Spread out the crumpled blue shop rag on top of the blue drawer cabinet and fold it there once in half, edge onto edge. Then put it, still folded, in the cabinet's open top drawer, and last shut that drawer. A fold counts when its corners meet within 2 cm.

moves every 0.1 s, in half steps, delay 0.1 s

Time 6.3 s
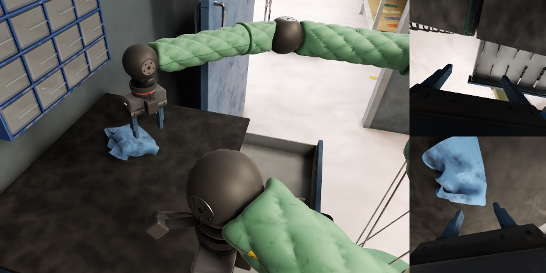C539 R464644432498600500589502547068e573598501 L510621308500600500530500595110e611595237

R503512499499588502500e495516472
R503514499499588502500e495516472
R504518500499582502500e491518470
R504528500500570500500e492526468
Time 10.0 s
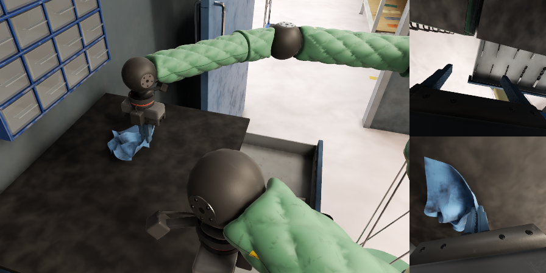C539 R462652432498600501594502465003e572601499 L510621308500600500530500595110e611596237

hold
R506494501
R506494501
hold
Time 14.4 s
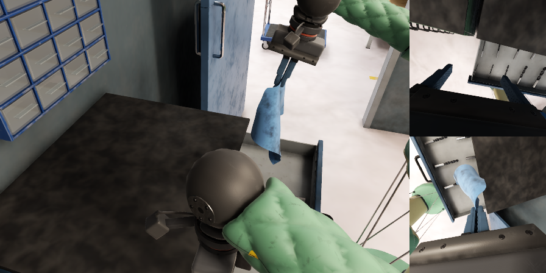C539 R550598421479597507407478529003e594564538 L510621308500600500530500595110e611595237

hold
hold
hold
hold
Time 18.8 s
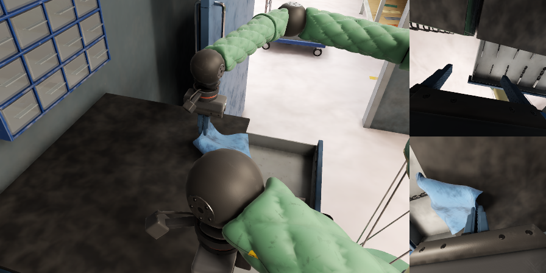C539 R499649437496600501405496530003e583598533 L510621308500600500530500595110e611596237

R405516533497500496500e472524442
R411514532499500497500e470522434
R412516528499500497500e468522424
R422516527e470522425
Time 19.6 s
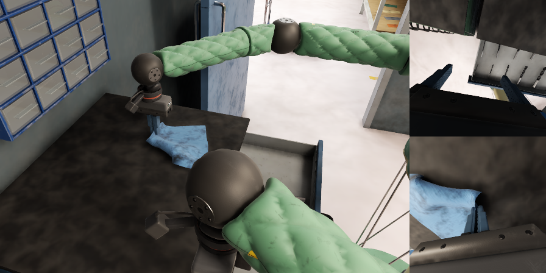C539 R463658449501600500405501530003e575603511 L510621308500600500530500595110e611596237

R488492505499500502540
R502486501499500502539
R505484503502500501540
R504466500502500501525
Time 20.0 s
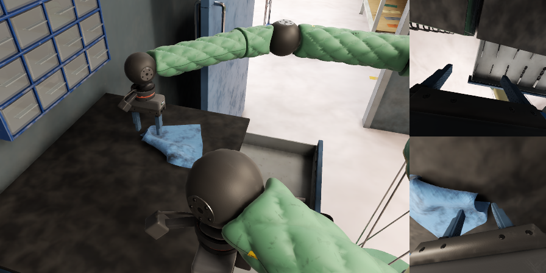C539 R461656449500600500405500530081e574603510 L510621308500600500530500595110e611596237

R507446499500498500519
R516434500500492500500
R529426502500484500500
R548418503500472500500e508466515
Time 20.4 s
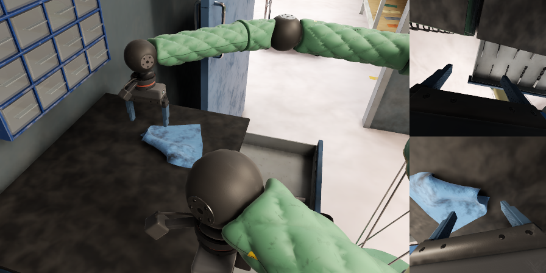C539 R464644449500600500403500524100e575597512 L510621308500600500530500595110e611596237

R562416503500464500500e514460528
R569414503498462499500
R567416502498460499500
R565418501500460500500
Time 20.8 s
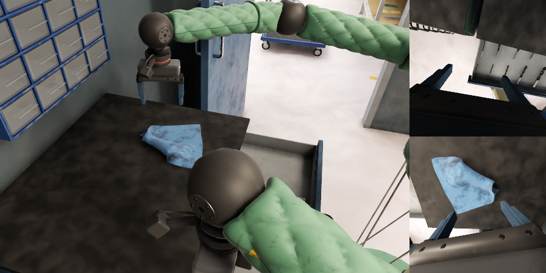C539 R477626450500600500400500496100e580588524 L510621308500600500530500595110e611596237

R557430499500466500500e510470512
R538454500499478497500e504482500
R520476501498490499500
R508494502
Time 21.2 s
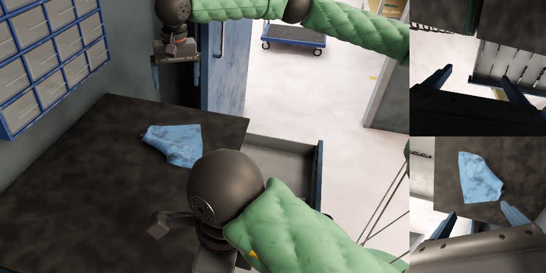C539 R485616449500600500402500478100e583583528 L510621308500600500530500595110e611596237

hold
hold
hold
hold
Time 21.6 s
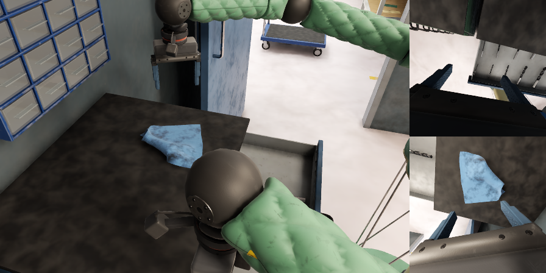C539 R485616450500600500402500478100e584583529 L510621308500600500530500595110e611596237

hold
L504496502
R502498501
hold
R502498501
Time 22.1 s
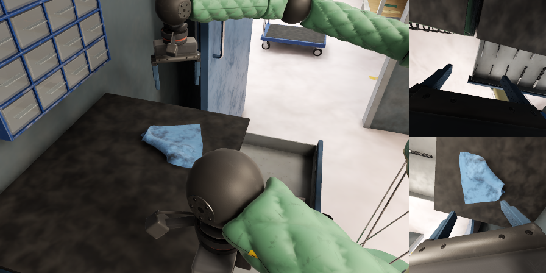C539 R485616449500600500402500478100e584583529 L510621308500600500530500595110e611596237

hold
hold
R511520479502460501493
R519542456503420499486
R523552444501404498500e477538463
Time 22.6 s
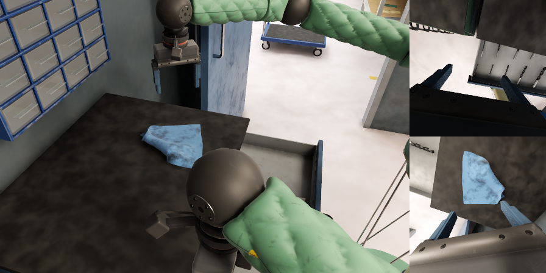C539 R487621444500600501413500451086e582586527 L510621308500600500530500595110e611596237

R521548448500406500494e481532467
R521550448500406500500e480534465 L504496502
R523550449502406501493e478536461
R523548449502406501500e480538462
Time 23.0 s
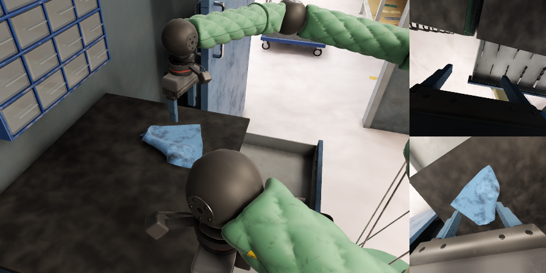C539 R491632433500600502465501406073e580592523 L510621308500600500530500595110e611596237

R521550448500406500493e481536460
R519548447500406500500
R520550450500408500496
R519556456500420500500
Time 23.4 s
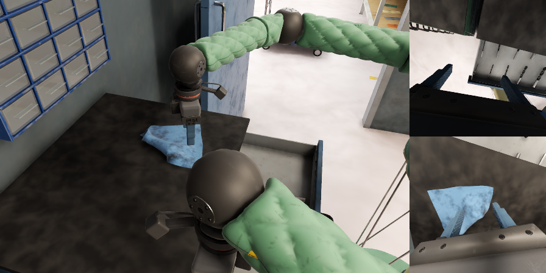C539 R495643421499600502534502406062e577599518 L510621308500600500530500595110e611596237

R516564466500434500500e485536465
R509568482500464500500e489536474
R505566496500488500500
R504550502
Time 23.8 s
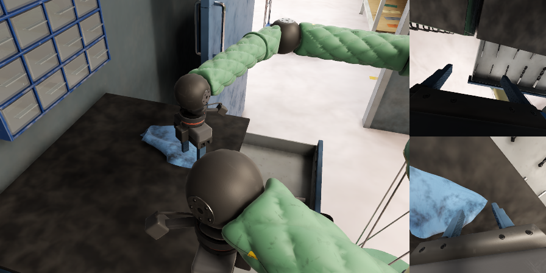C539 R497658416499600502561502421062e576606516 L510621308500600500530500595110e611596237

R504532502
R502510501
hold
hold
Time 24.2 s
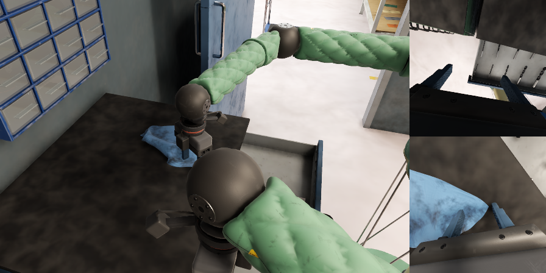C539 R497662416498600502561502421062e576608516 L510621308500600500530500595110e611596237

hold
R502506501500500500490
R501506503500500500480
hold
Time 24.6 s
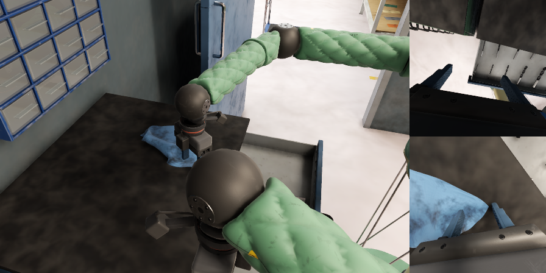C539 R496662416499600502562502421055e576608515 L510621308500600500530500595110e611596237

R500504504500502500477
hold
R503506504500500500490
R502506505
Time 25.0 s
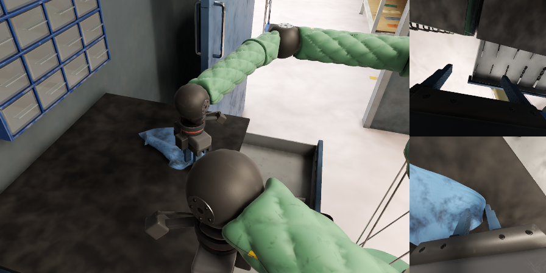C539 R496662417498600503561503421022e576608516 L510621308500600500530500595110e611596237

R503506504498500499490
R502506505
R502506505500502500493
R502506505500502500494
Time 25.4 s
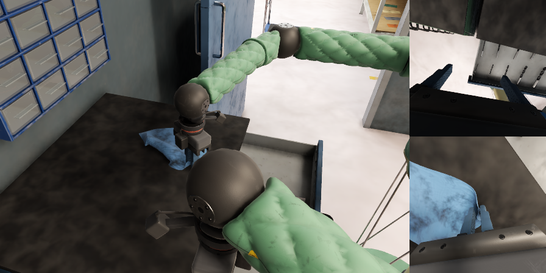C539 R496662417498600502561503421004e576608516 L510621308500600500530500595110e611595237

R503506504498500499495
R502506505
R502502505
R502484505
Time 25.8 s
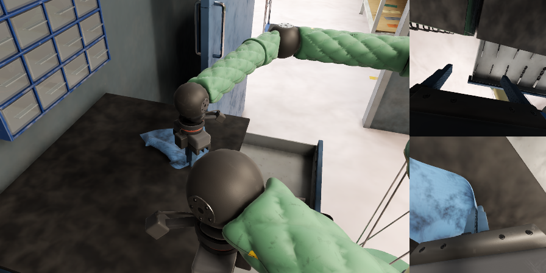C539 R495662418498600502561502421002e576608516 L510621308500600500530500595110e611596237

R503464504
R504448502
R504446500 L506494501
R504464502e494482481
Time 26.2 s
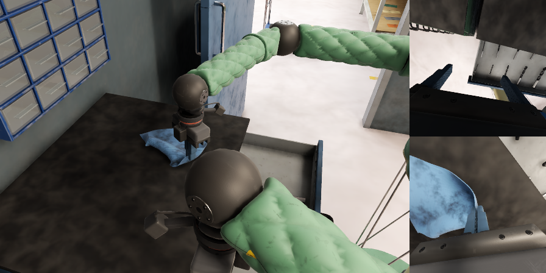C539 R495653418498600501561502421002e576605516 L510621308500600500530500595110e611596237

R504486502e495492484
Re492506480
hold
hold
